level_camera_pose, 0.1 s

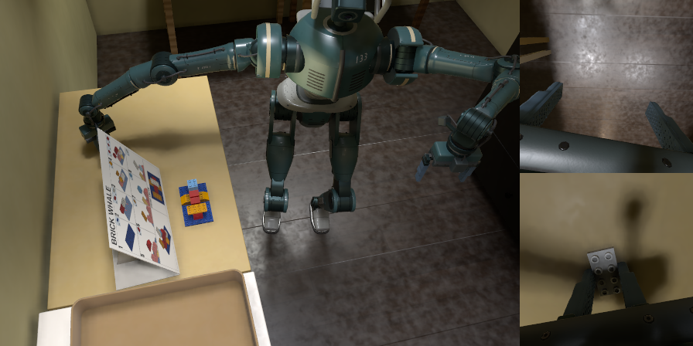R -525 1279 1044, 0 100 0, -79 0 -62, 31. L 528 941 692, 0 100 0, 100 0 2, 110. Base. Camera 1292, 3 81 59, 100 -4 0
R369820511500600500421500438031 L632735423500600500600500502110 B500500500

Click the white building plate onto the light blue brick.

R370816511500600500422500438001
